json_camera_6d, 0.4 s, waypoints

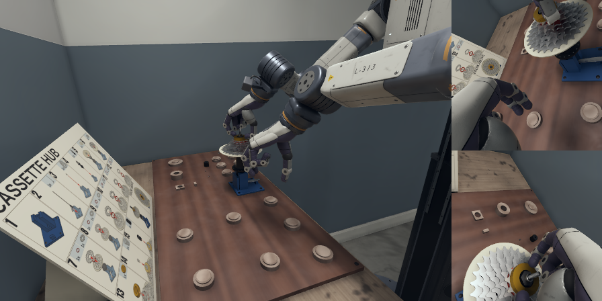R 45 -36 714, 4 94 34, -77 -18 61, 20, tips 17 23 107, 17 70 108, 6 45 62, -10 43 56, -22 41 51. L 102 54 561, 5 94 34, 85 14 -51, 61, tips 15 -8 124, 24 -85 125, 6 -85 125, -10 -40 66, -21 -39 60. Base. Camera 1210, -5 -94 -34
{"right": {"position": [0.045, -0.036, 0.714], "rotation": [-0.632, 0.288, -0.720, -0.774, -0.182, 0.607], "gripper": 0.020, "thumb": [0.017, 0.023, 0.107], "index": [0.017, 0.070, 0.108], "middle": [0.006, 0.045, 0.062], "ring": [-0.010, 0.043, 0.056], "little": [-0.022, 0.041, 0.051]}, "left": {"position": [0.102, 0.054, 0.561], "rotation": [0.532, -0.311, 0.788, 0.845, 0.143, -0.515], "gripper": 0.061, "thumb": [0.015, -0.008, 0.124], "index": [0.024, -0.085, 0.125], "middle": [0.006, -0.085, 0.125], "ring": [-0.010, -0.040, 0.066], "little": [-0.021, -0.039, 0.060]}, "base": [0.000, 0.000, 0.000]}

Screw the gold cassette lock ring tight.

{"right": {"position": [0.045, -0.036, 0.714], "rotation": [-0.492, 0.316, -0.811, -0.869, -0.130, 0.477], "gripper": 0.030, "thumb": [0.016, 0.015, 0.108], "index": [0.016, 0.079, 0.108], "middle": [0.006, 0.044, 0.067], "ring": [-0.010, 0.041, 0.060], "little": [-0.022, 0.041, 0.054]}, "left": {"position": [0.102, 0.054, 0.561], "rotation": [0.532, -0.311, 0.788, 0.845, 0.143, -0.515], "gripper": 0.061, "thumb": [0.015, -0.008, 0.124], "index": [0.023, -0.085, 0.125], "middle": [0.006, -0.085, 0.126], "ring": [-0.010, -0.041, 0.065], "little": [-0.022, -0.039, 0.059]}, "base": [0.000, 0.000, 0.000]}
